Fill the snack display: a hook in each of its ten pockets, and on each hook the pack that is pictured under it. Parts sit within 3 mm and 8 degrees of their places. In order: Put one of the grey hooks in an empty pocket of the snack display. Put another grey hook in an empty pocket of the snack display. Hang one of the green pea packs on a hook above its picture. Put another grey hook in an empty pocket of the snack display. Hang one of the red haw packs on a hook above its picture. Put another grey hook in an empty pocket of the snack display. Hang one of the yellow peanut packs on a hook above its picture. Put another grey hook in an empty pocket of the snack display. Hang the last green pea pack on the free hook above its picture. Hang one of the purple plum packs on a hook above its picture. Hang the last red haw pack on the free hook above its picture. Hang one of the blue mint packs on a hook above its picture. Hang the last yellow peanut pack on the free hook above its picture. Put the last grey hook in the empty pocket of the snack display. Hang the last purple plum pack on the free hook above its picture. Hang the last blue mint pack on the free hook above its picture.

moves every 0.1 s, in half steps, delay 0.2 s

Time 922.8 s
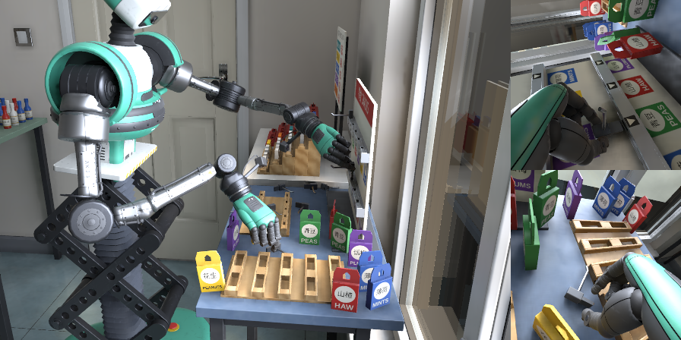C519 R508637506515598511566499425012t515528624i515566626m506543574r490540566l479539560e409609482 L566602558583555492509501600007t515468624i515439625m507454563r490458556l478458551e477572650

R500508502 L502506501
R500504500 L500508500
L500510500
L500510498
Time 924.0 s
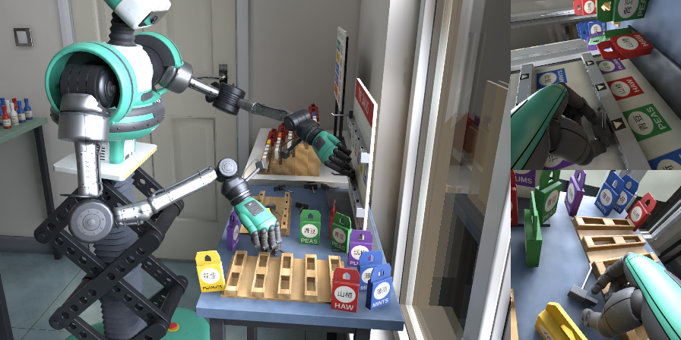C519 R508639506515598511566499425012t515528624i515566626m506543574r490540566l479539560e409609483 L567608559583556493509501600007t515468624i515439625m507454563r490458556l478458551e477574649

hold
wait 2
Rt500504500i500495500 Lt501491498i501508498
Rt500505500i500494500 Lt500498500i500502500
Rt500505500i501494500 Lt500501500i500499500
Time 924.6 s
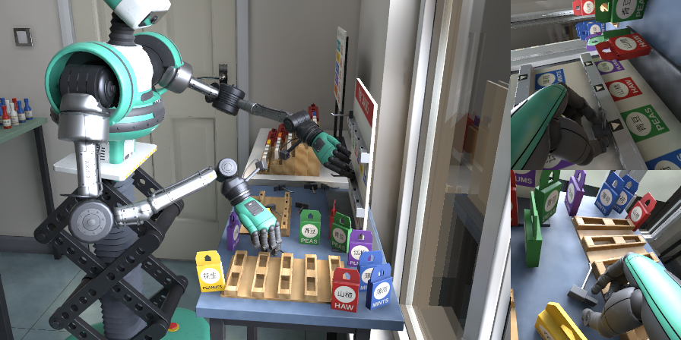C519 R508639506515598511566499425011t515528624i515566626m506543574r490540566l479539560e409609483 L567608559583555492509501600007t514468624i515438625m507454563r490458556l478458551e476574649

Rt500504500i501494500 Lt500501500i500499500
Rt500504500i501494500 Lt500502500i500498500
Rt500504500i501494500 Lt501502500i500498500
Rt500504500i501494500 Lt501506500i500495500m500500502r500501502l500501501
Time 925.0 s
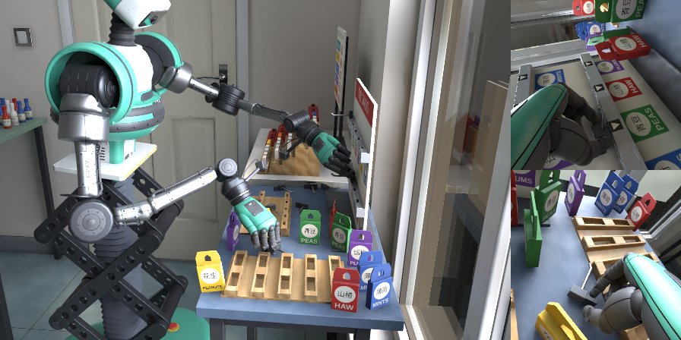C519 R508639506515598511566499425002t515534624i516559626m506543574r490540566l479539560e409609483 L567608559583556493509501600010t514470624i515437626m507454563r490458556l478458551e476574649

Rt500504500i501495499 Lt501505500i500495500m500502507r500503503l501503503
Rt500501500i500497499 Lm500501504r500501506l500501504
Rt500505498i500494498m500500499r500500499l500500499 Lm499500506r500501504l500501503
Rt501510496i501490496m500500497r500500497l500500497 Lm499500502r500500503l501501505
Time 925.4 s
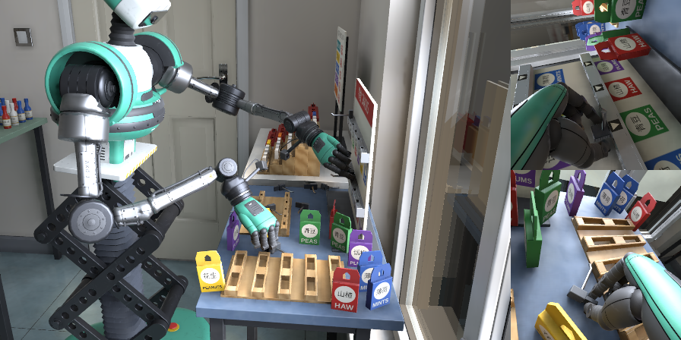C519 R508639506515598511566499425000t515536625i517553626m506543574r490540566l479539560e409609483 L567608559583556493509501600017t515476624i515431626m507456567r490460558l478460553e477574649

Ri502489496 Lm500500502r500500502
Rt501510497m500500497r500500497l501500497 L496496501m500500502r500500502l501500504
Rm500500497r500500497l501501498 L482486502r500500502l500500502
R500494500m500500497l501501498e502496493 L467474500498498507500m500500502r500500502
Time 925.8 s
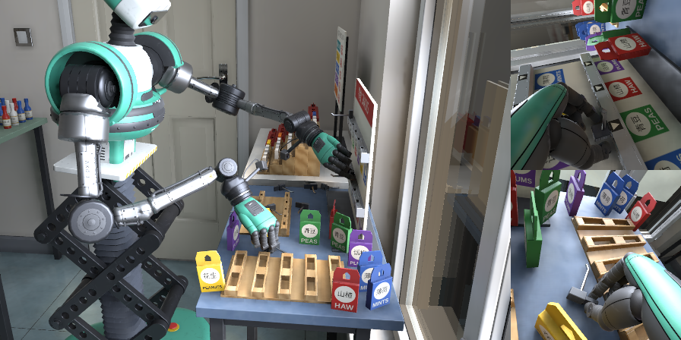C519 R508639506515598511566499425000t515537624i517552625m506543572r490540563l479539557e409609483 L567608559583556492509501600018t515476624i515430626m506456570r490460563l479461558e476574649

R498478499498500499500m500500497r500500497l500500498e506496490 L455458493496494524500m500500502r500500502
R498456499490500494500 L451446483493490539500m500500502
R497436503478500487500m500500497r500501497l500500498 L450442473491488548500
R499424506466502480500 L455442468490488550500m500500501
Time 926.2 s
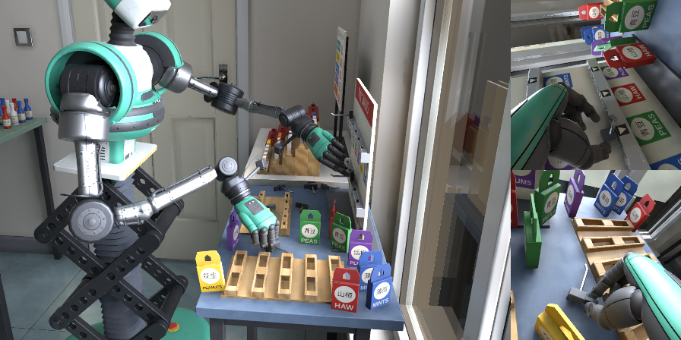C519 R508637506515598510566497425000t515538624i517553626m506543568r490540560l479540554e409609481 L560602558577563493506504600018t515476624i515430626m506456573r490460565l479461560e476572651

R504422509457502476500m500500497r500501498l500501498 L461444466488488552500
R509424512454502474500 L467446467488488552500
R516428515453502475500e544496504 L469450464491488554500
R518432516452502473500m500501498r500501499l500501499e548494503 L469452464490486552500
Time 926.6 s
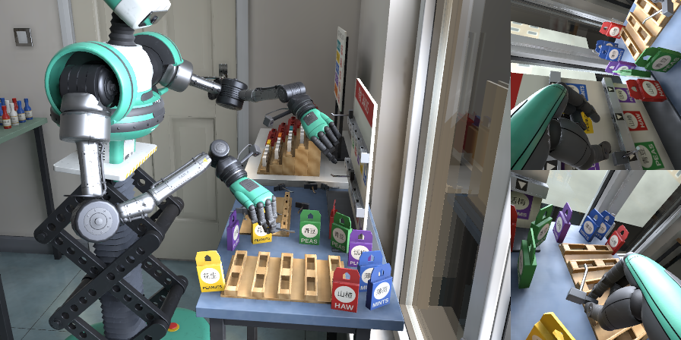C519 R509622507529595486563470428000t515538624i517553626m506544565r490541557l478541552e414608482 L550592551551586492495512599018t515476624i515430626m506456574r490460566l479461560e481568646

R520438516452502473500e538498513 L469454464490486552500e525472459
R518440516452502473500e525504525 L471454466490486552500
R514440517452502473500t502510497m500501500r499502499e522502521 L471452466490488552500
R511438518452502473500e515502519 L471456466490488552500
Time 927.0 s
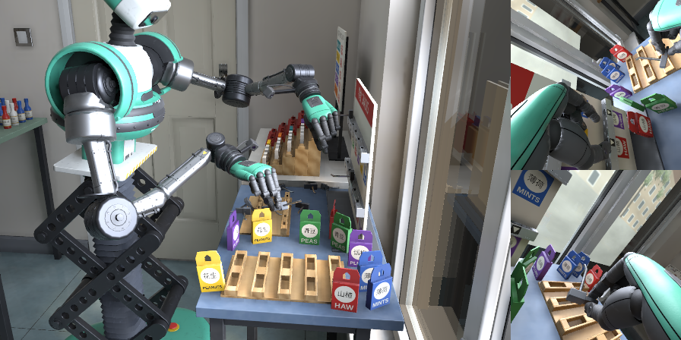C519 R513606509547575453551434445000t515538624i517553626m506545563r490542556l478542551e422608484 L541582543514598488480515597018t515476624i515430626m506456574r490460566l479461560e487563637

R504438517452502471500e512500514 L469456464488488552500
R498438517452502473500 L468458463488486552500
R487438515452502473500 L464458463490486552500
R481436515452502473500 L461460460490488550500
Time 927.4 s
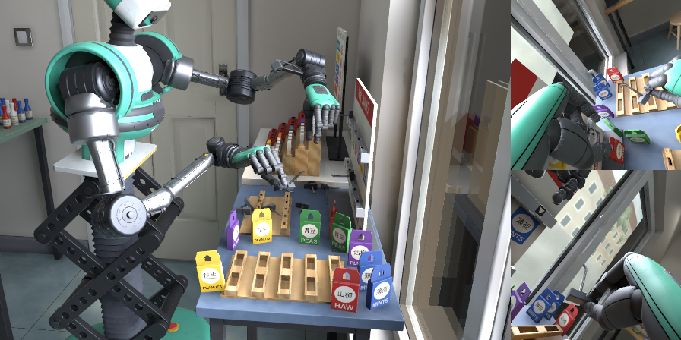C519 R515594511556550434538413467000t515538624i517553626m506545563r490543555l478542551e425608487 L535574537483597481468513594018t515476624i515430626m506456574r490460566l479461560e489560629

R475438514454502474500 L459464459491488548500
R470442513459502477500 L457474459492488543500
R472450511469502481500 L461488466492492535500
R477464508478500487500 L469502475494494524500
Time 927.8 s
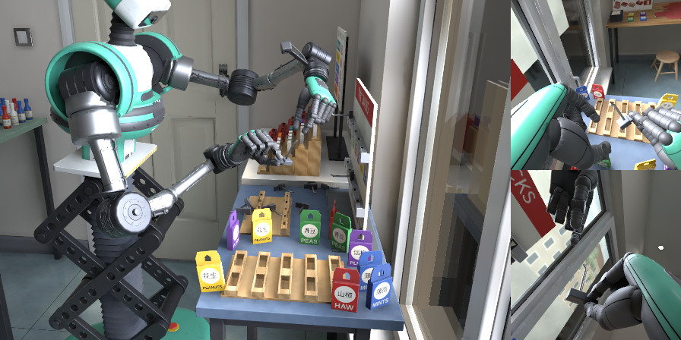C519 R511580514561516423521402497000t515538624i517553626m506545563r490543555l478542551e427606482 L526566528453584472457506590018t515476624i515430626m506456574r490460566l479461560e490560622

R488482503 L483504488
R496494501497500497500
L500500500500500500500
hold
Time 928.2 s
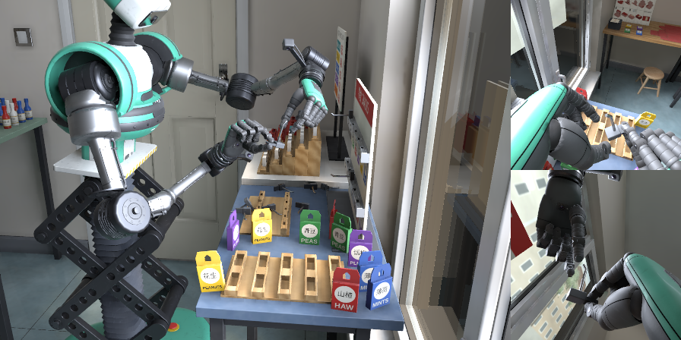C519 R507573515562501421513401509000t515538624i517553626m506545563r490543555l478542551e427605480 L520565524443575468453503588018t515476624i515430626m506456574r490460566l479461560e489563621

hold
L497508497499500506500
L495518489499502515500
L496528483498502519500
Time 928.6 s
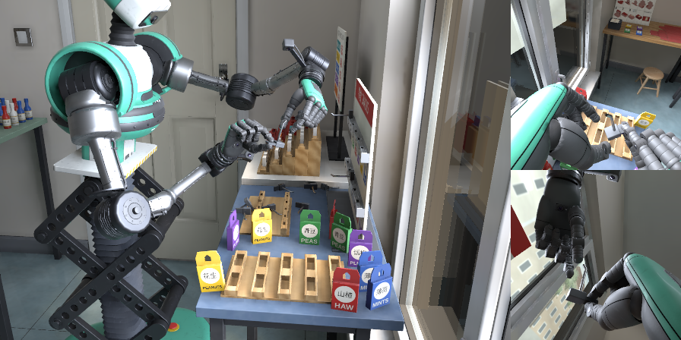C519 R507573515561500421513401509000t515538624i517553626m506545563r490543555l478542551e427605480 L520565524442575468453502588018t515476624i515430626m506456574r490460566l479461560e489563621

L495530481499504521500
L487532482499502515500
L475530483
L475522490
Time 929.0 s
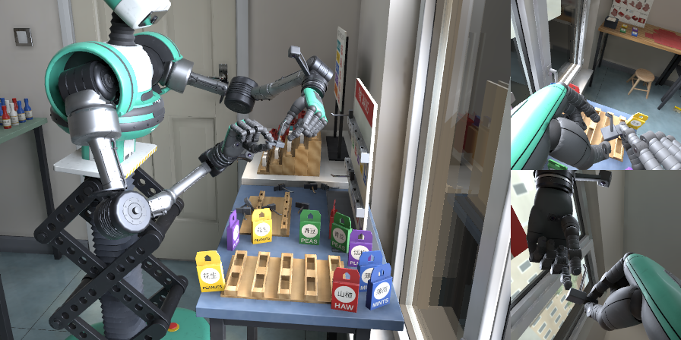C519 R507573515561501421513401509000t515538624i517553626m506545563r490543555l478542551e427605480 L518571520432566468455497589018t515476624i515430626m506456574r490460566l479461560e488566616

L487508497498500500500
hold
hold
hold
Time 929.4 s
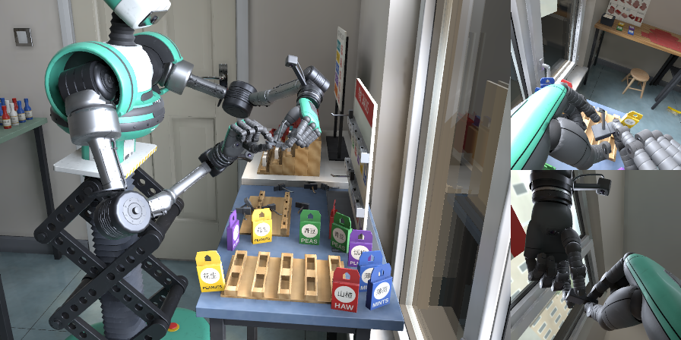C519 R507573515562500421513401509000t515538624i517553626m506545563r490543555l478542551e427605480 L515574519431565468455497589018t515476624i515430626m506456574r490460566l479461560e487568617

Lt500496500i500505500
Lt500490500i500511500
Lt500497500i500504500
Lt501493499i501507498m500500499r500500499l500500499
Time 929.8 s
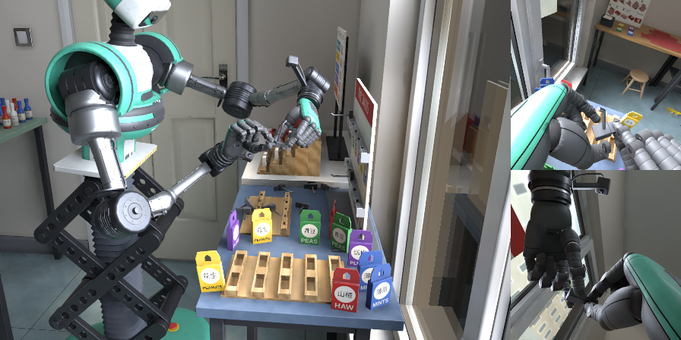C519 R507573515562501421513401509000t515538624i517553626m506545563r490543555l478542551e427605480 L515574519431565468455497589009t515470625i515437626m506456574r490460566l479461560e487568617

Rt503510497 Lt501488497i502512496m500500497r500500497l501500497
Lt501485495i502515495
Lt501486496m500500497r500500497l501499497
Lt501486496m500500497r500500497l501500497
